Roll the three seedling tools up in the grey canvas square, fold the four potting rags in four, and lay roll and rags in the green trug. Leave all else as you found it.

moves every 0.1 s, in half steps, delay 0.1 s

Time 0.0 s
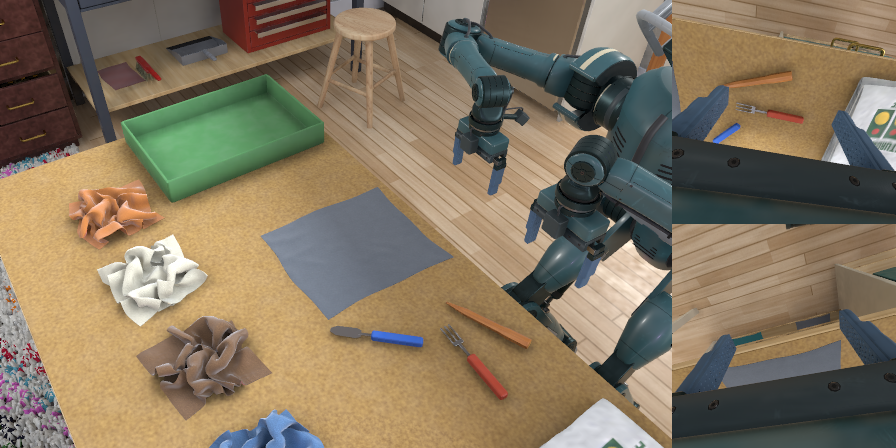C543 R579718520500600499550500413110e576675595 L595696436500600500550500413110e658659397

hold
B501499500
B504495500
B508490500
B512485500
B516481500
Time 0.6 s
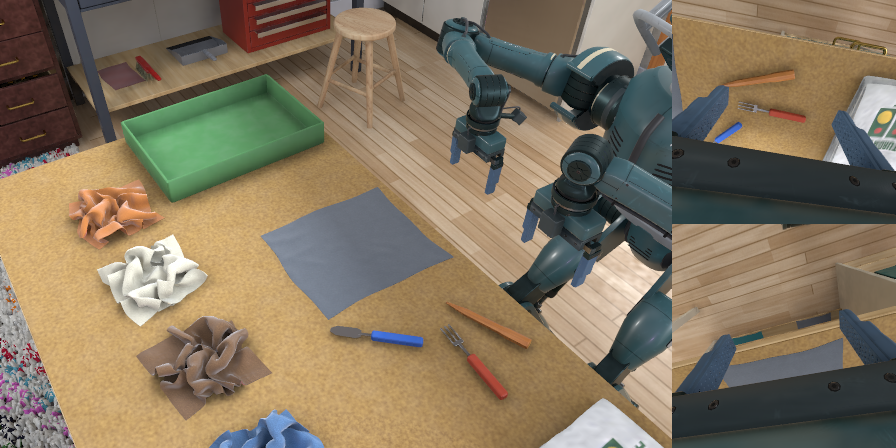C543 R576718521499600499550500413110e573675596 L593696437500600500550500413110e655659398

B520477500
B523473500
B525470500
B527467500
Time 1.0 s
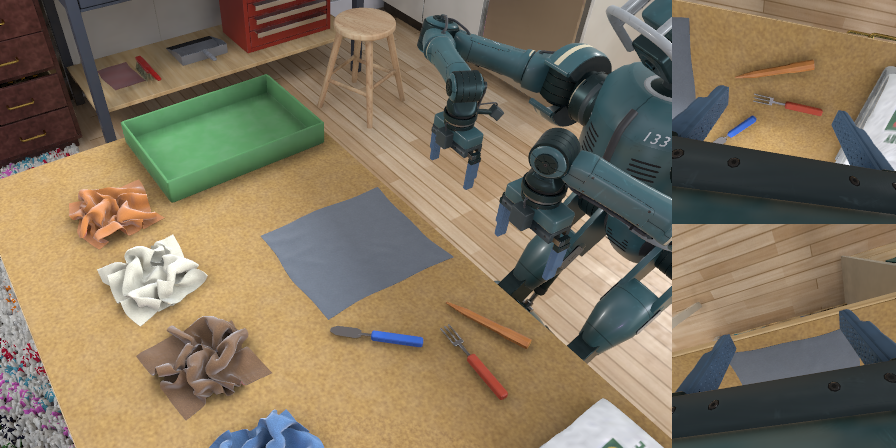C543 R564718525499600499550500413110e561675600 L580696441500600500550500413110e643659402

B529465500
B530464500
B531464501
B531463501
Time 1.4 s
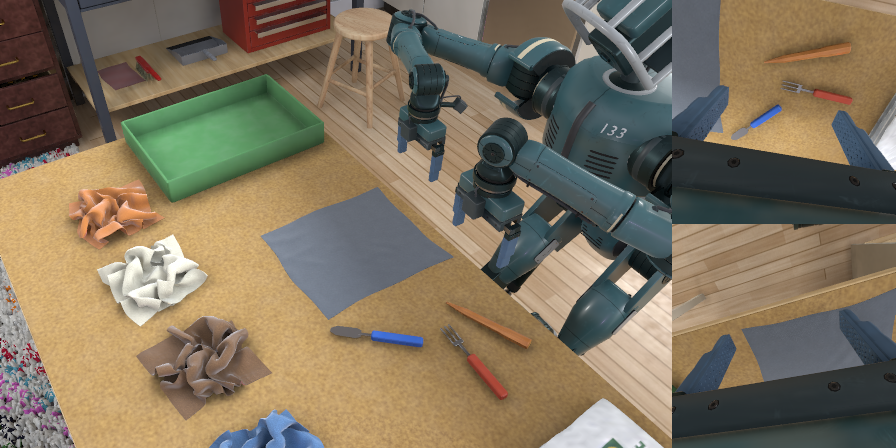C543 R546719532500600499550499413110e543675607 L562696448500600500550500413110e625659409

B530463500
B529465500
B528467500
B526469500
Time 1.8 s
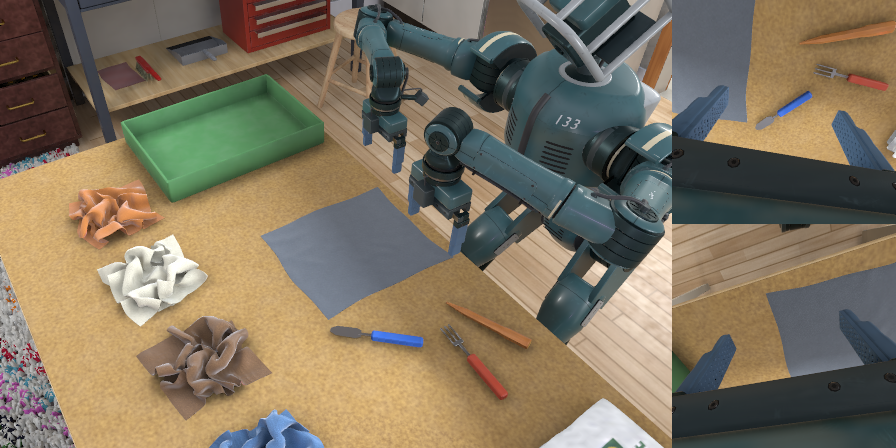C543 R526719539500600499550499413110e523675614 L543696455500600500550500413110e605659416

B523472500
B520476500
B517479500
B514484500
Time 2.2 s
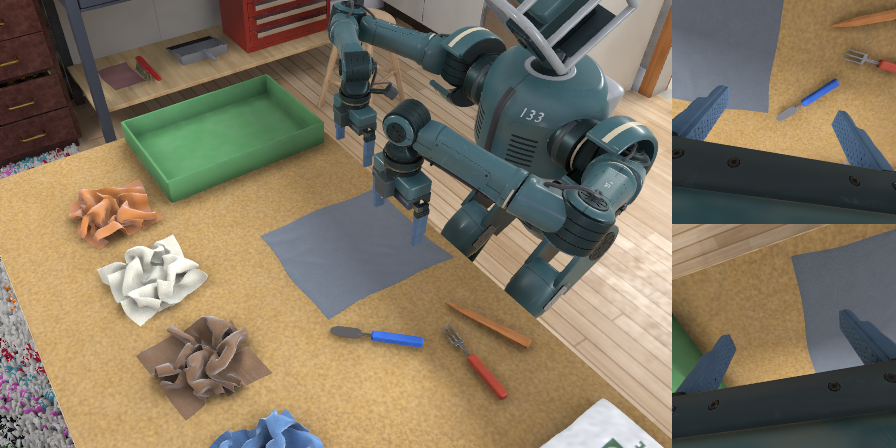C543 R511718545500600499550499413110e508675619 L527696460500600500550500413110e590659422

B510488500
B506493500
hold
hold
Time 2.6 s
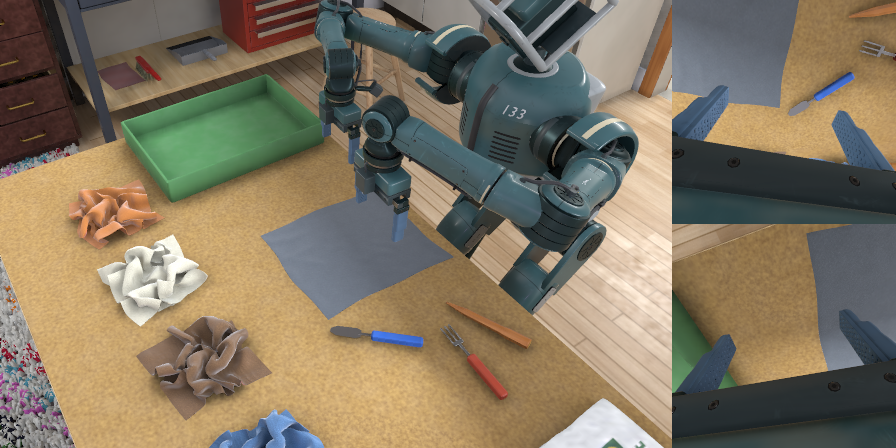C543 R504719547500600499550499413110e501675622 L520696463500600500550500413110e583659424

hold
E512508
E535523
E558539
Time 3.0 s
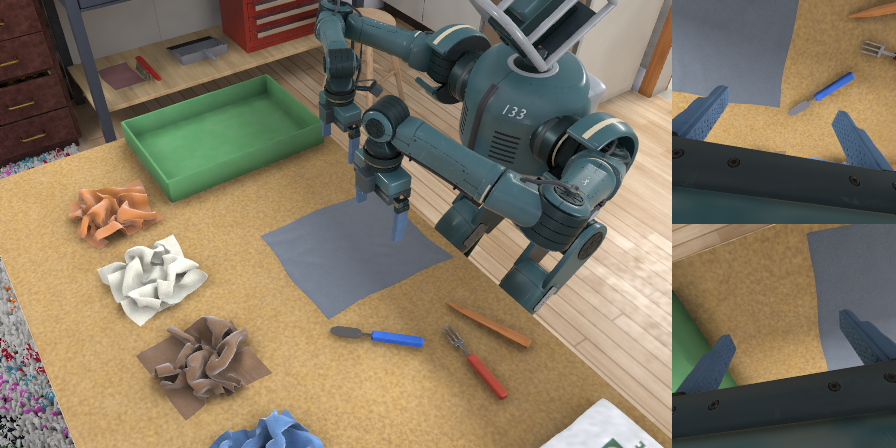C543 R504718547500600499550500413110e501675622 L521696463500600500550500413110e583659424

E566545
E552535
hold
hold
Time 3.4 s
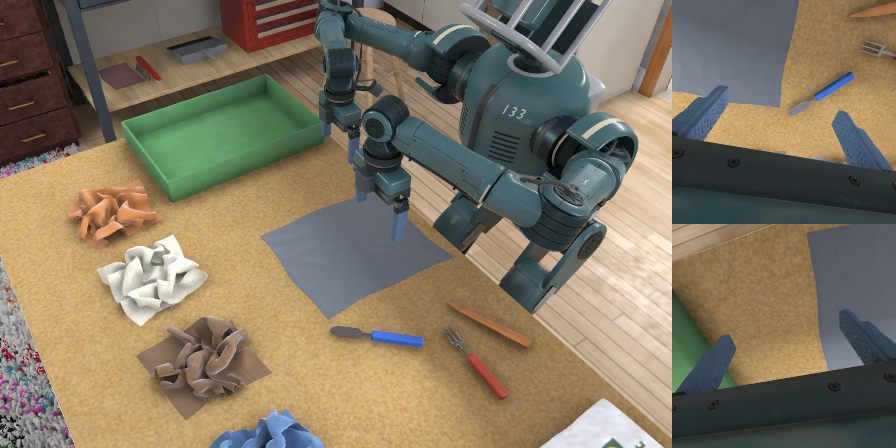C543 R504718547500600499550500413110e501675622 L521696463500600500550500413110e583659424

hold
hold
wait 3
E495490
E486470
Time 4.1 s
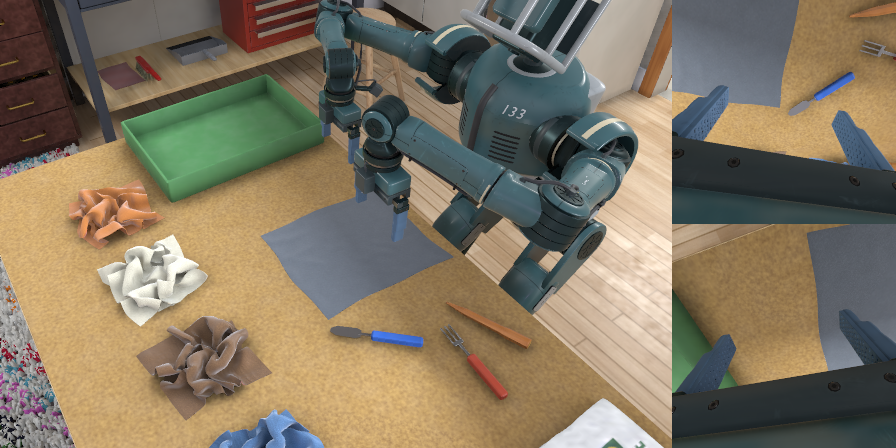C543 R504718547500600499550500413110e501675622 L520696463500600500550500413110e583659424

E478453
E478452
hold
hold
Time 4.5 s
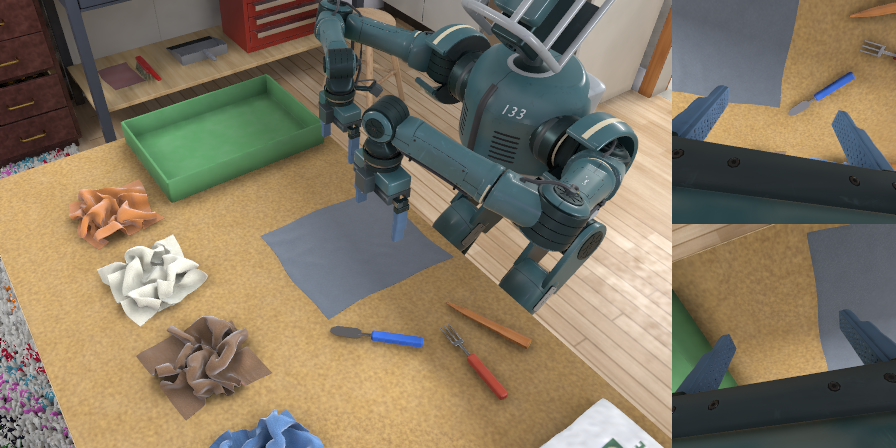C543 R504718547500600499550500413110e501675622 L520696463500600500550500413110e583659424

hold
hold
hold
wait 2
L517502482500486500460
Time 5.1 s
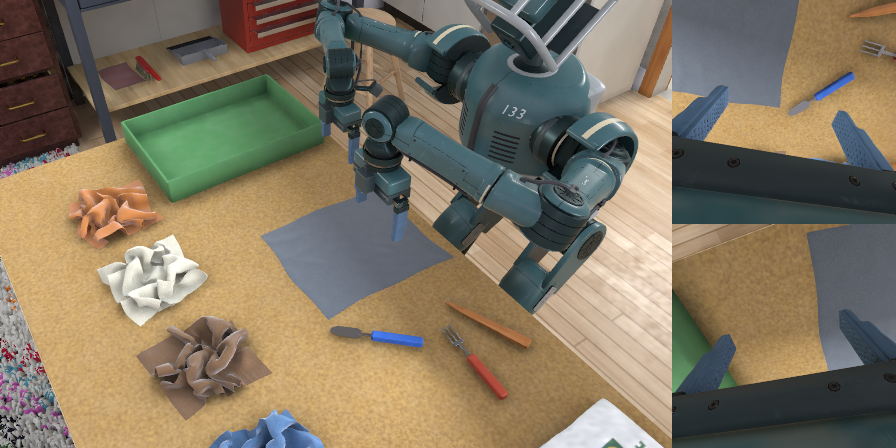C543 R504718547500600499550500413110e501675622 L520696463500600500550500413110e583659424

L534504464500470500460
L543506458500466500460
L542508460500466500460
L539512460500466500460
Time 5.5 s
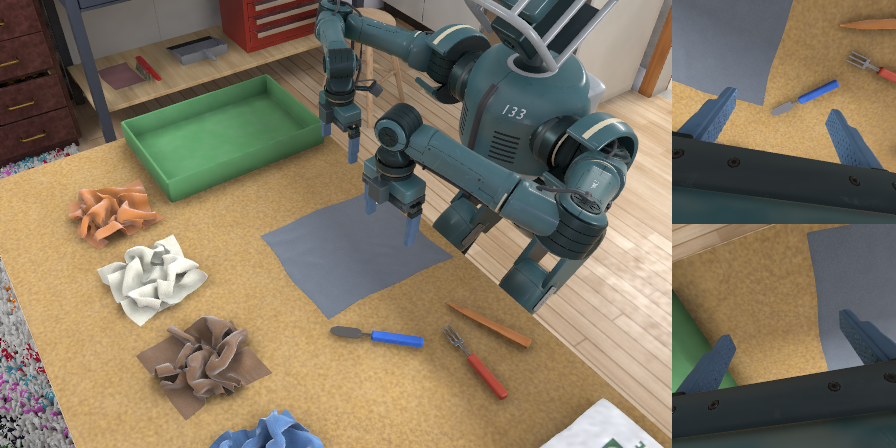C543 R504718547500600499550499413110e501675622 L528697456500600500566500425086e593661418

L539514460500464500464
L539516460501464498500
L538518462501466498500
L537522464500468500500
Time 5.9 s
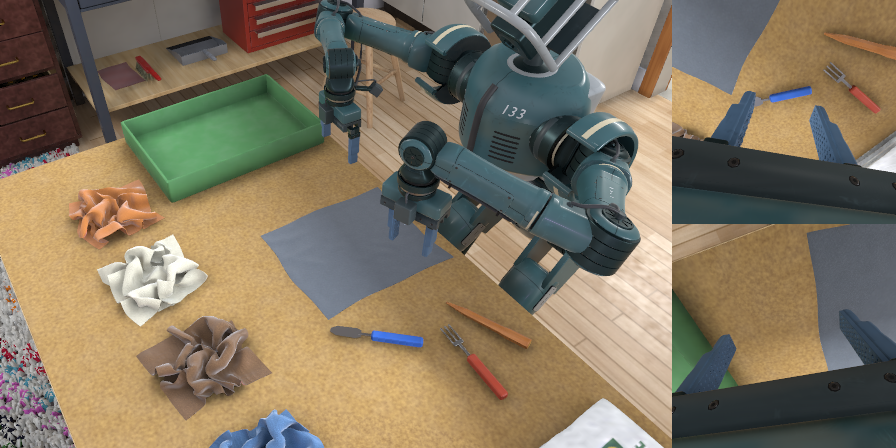C543 R504718547500600499550499413110e501675622 L535700448499600500582501443054e601663414

L536524461498466499500
L535524463499466497500
L536524465500466500500e548510489
L536524465500466500500e550510490
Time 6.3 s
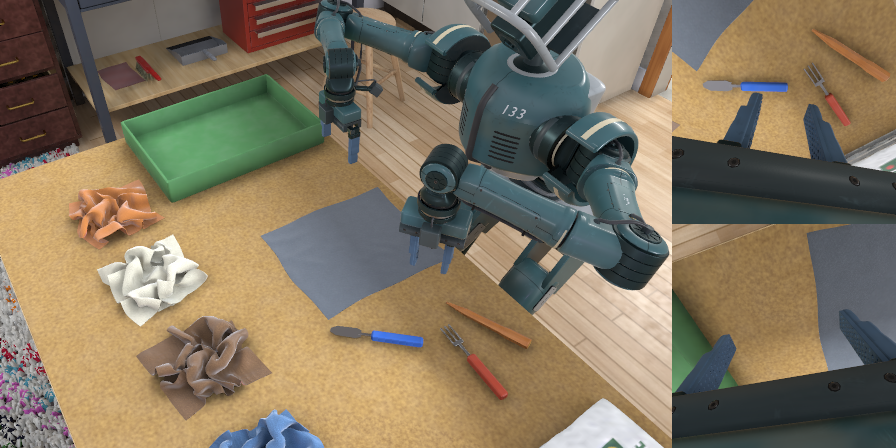C543 R504718547500600499550499413110e501675622 L544705439500600500595500469045e614667410

L534524464500466500500e546512492
L533528466500466500500
L533528466500466500500
L533532466500466500500
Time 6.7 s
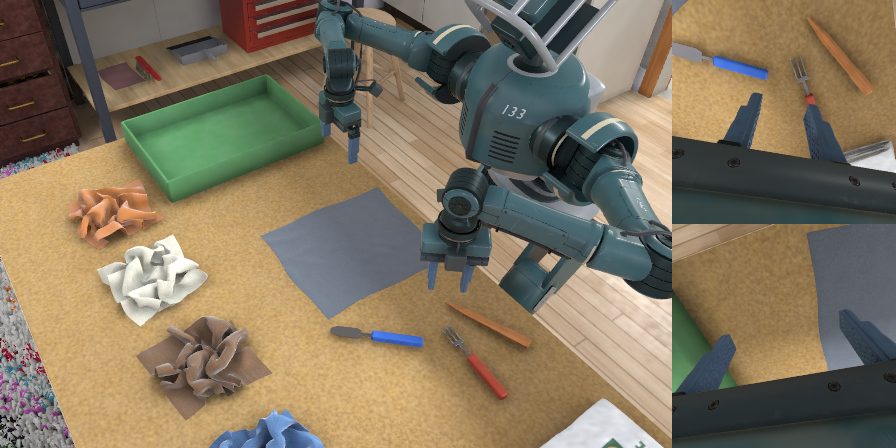C543 R504719547500600499550499413110e501675622 L551710432500600500600500491045e622669409

L532538468500466500500
L532544468500466500500
L530546469500466500500
L530550469501466498500
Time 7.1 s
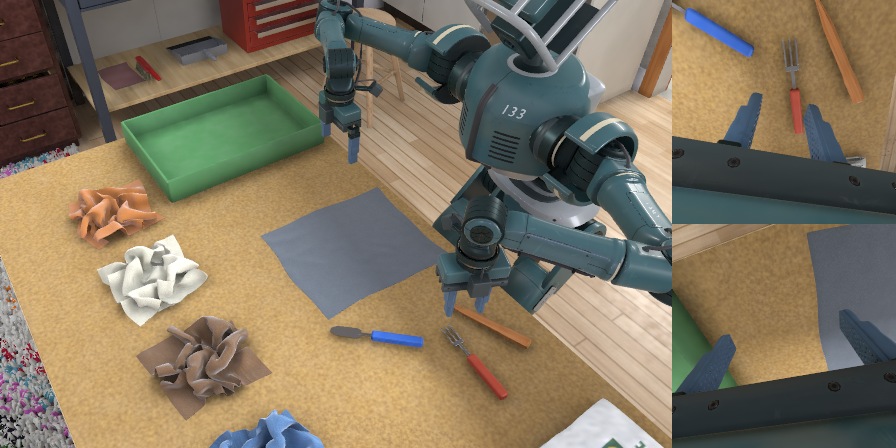C543 R504718547500600499550499413110e501675622 L558718425500600500599500517045e631674408

L529552470500466500500
L530554471500466500500
L528550472500468500500
L516530484500480500500
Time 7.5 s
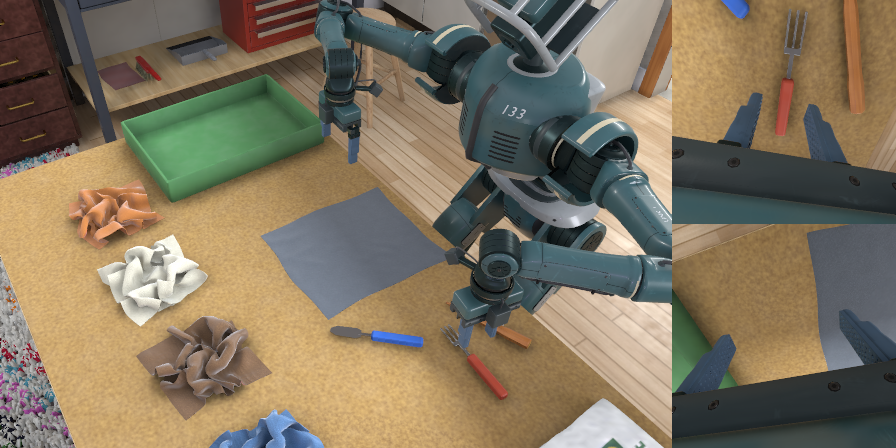C543 R504718547500600499550499413110e501675622 L565730418500600500591500542045e640678409

L506510494
hold
hold
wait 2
L497500501
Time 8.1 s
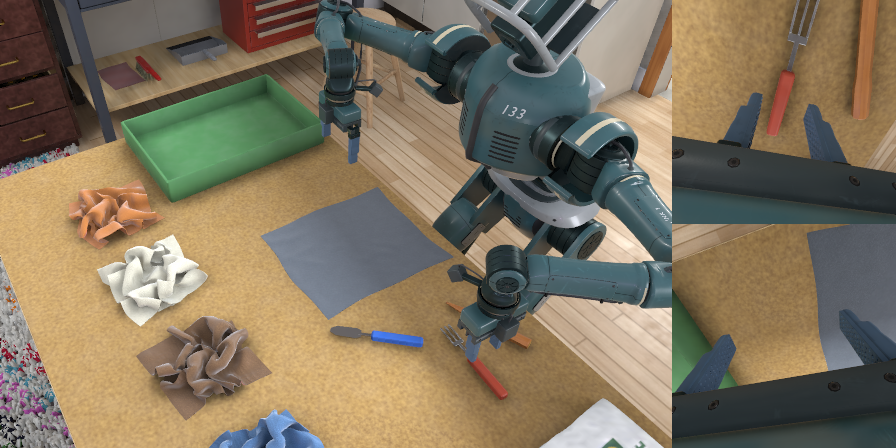C543 R504718547500600499550500413110e501675622 L567734416500600500587500550045e642679409

hold
L497500501
hold
hold
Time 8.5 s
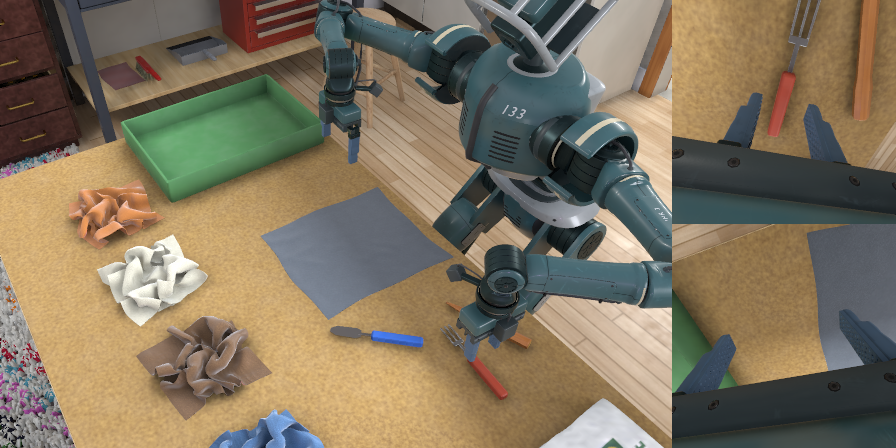C543 R504718547500600499550500413110e501675622 L566734416500600500587500550045e642679409

hold
L502516501
L502532501
L501538498500498500500
L501536498
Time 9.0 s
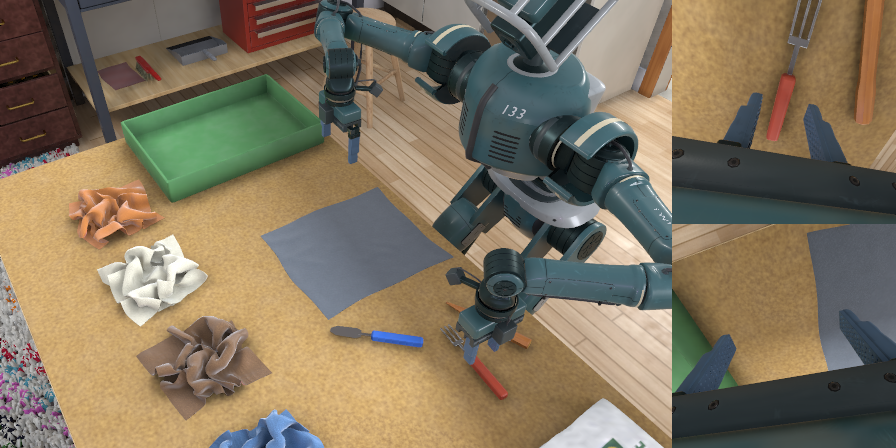C543 R504718547500600499550500413110e501675622 L566737416500600500587500550045e642680409

L500538500500498500500
L500536500
L500522500
hold
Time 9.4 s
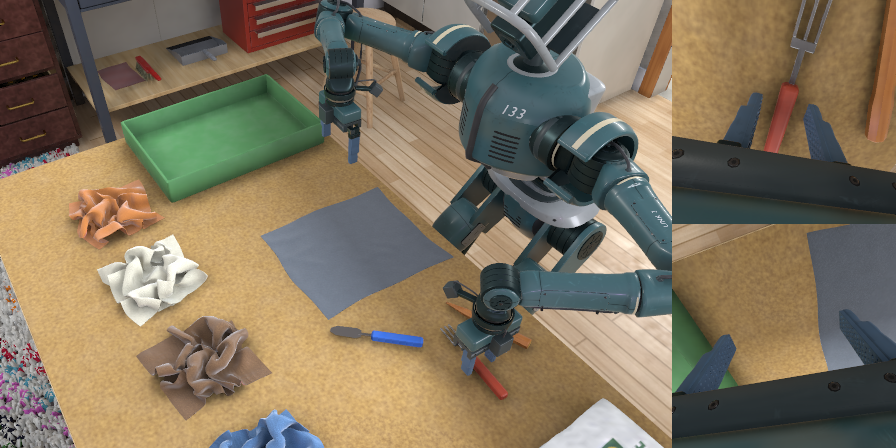C543 R504718547500600499550500413110e501675622 L567746416500600500586500551045e641682409

hold
hold
L500500500500500500495
hold
L500500500500500500495
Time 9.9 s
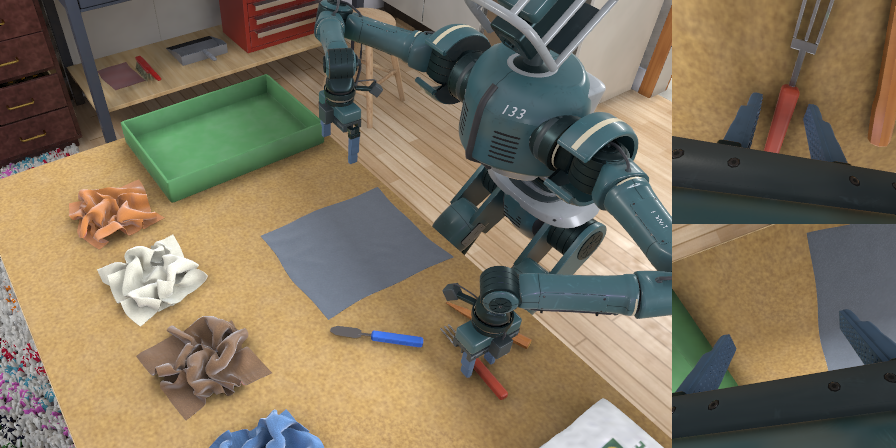C543 R504718547500600499550500413110e501675622 L567746416500600500586500551040e642682409

hold
L500500500500500500495
hold
L500500500500500500495
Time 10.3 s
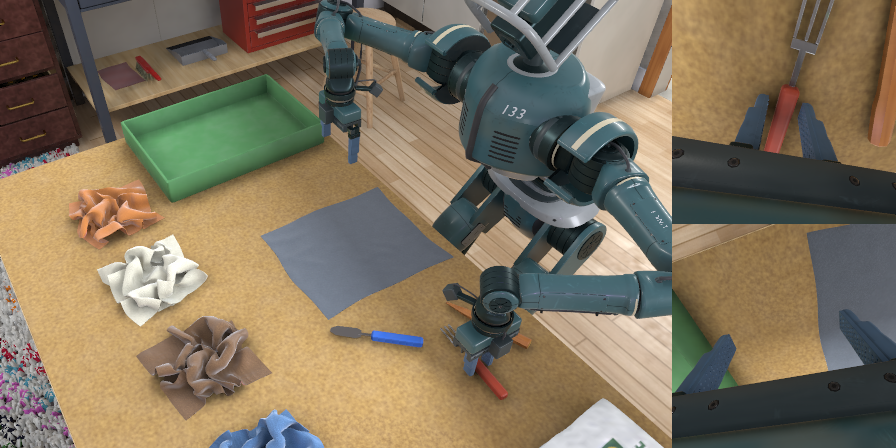C543 R504718547500600499550500413110e501675622 L567746416500600500586500551032e642682409

hold
L500500500500500500495
hold
L500500500500500500495
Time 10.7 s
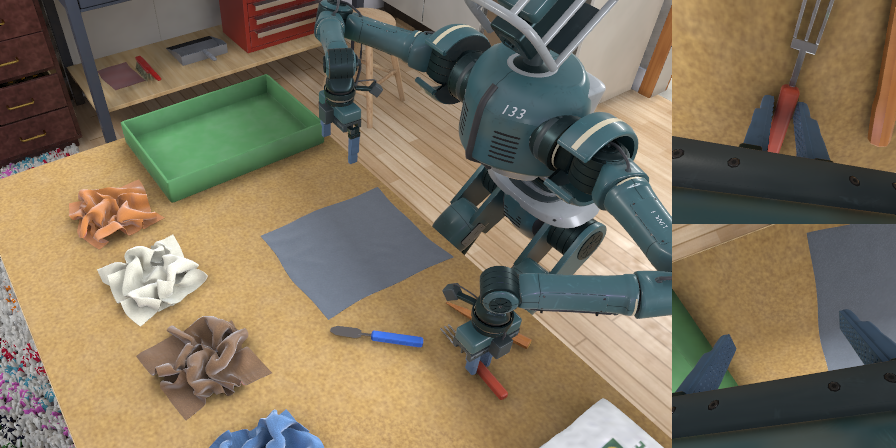C543 R504718547500600499550500413110e501675622 L567746416500600500586500551022e641682409

hold
L500500500500500500495
hold
L500500500500500500495
L500500500500500500504
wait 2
L498478503
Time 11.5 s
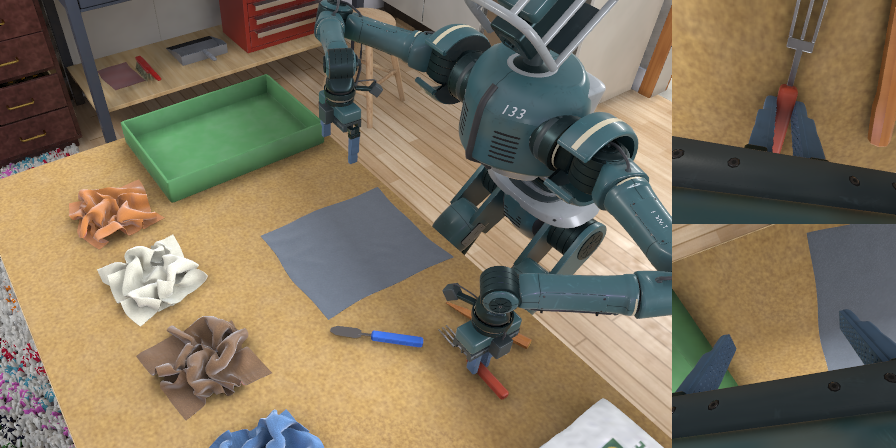C543 R504718547500600499550500413110e501675622 L567746416500600500586500551017e642682409

L494456506
L489454507e491484499
L484464512e483486497
L474474524e472486496
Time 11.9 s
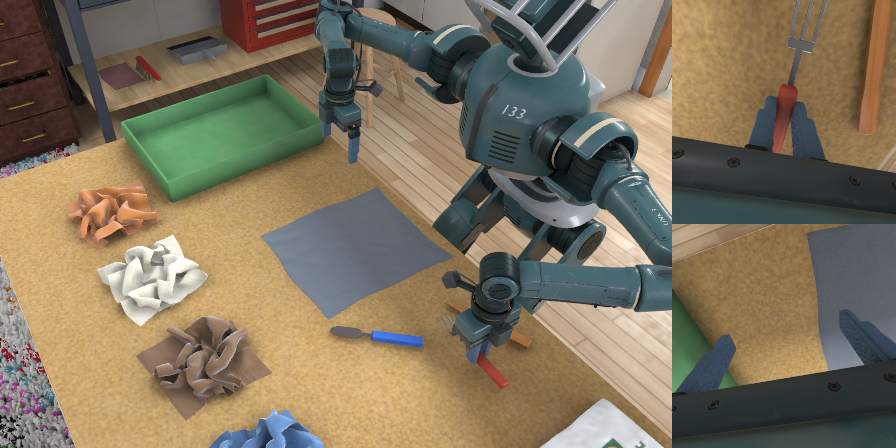C543 R504718547500600499550500413110e501675622 L565738417500600500586500551017e641680409

L465480537
L452482551
L442484561
L435486569
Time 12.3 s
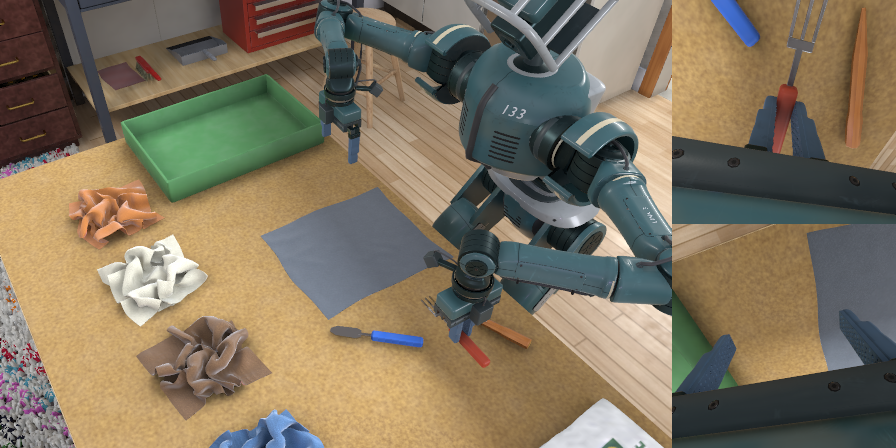C543 R504718547500600499550500413110e501675622 L556734426500600500586500551017e632678408

L432488574
L430492577500500500500
L430494577e406484519
L435496573
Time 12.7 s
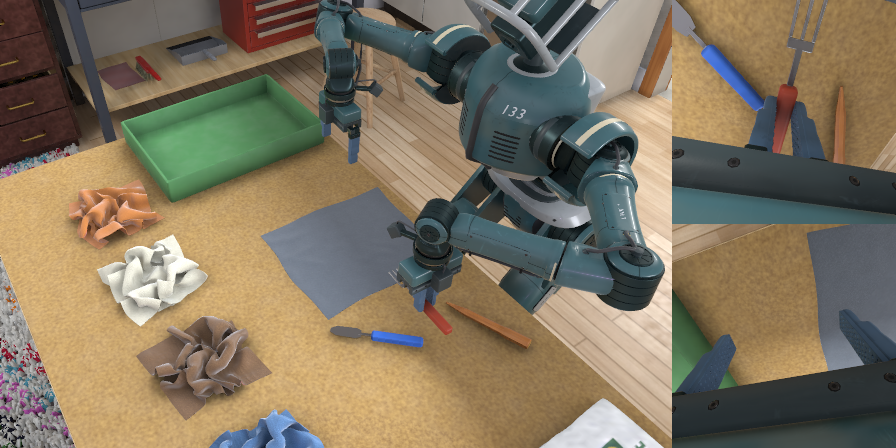C543 R504718547500600499550500413110e501675622 L539732445500600500586499551017e606675410

L436498571
L436502574
L434504575
L432508578499502502500
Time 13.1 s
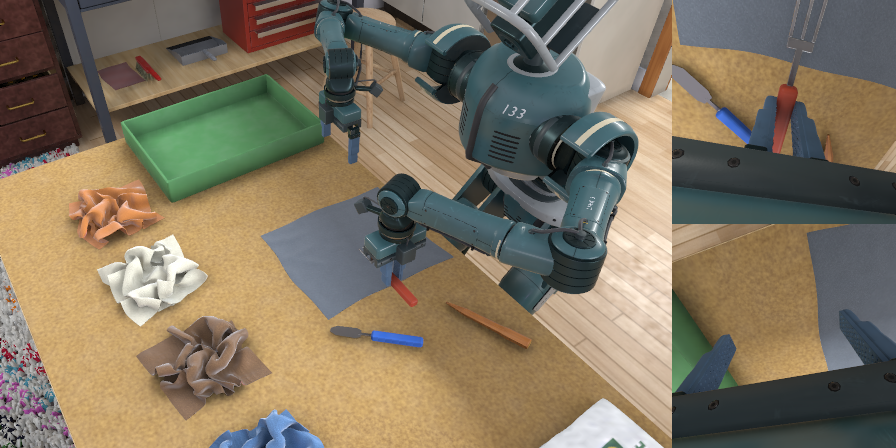C543 R504718547500600499550500413110e501675622 L525732461500600501586499551017e587674418

L432512581
L434514578
L440514572
L452516560e448504553
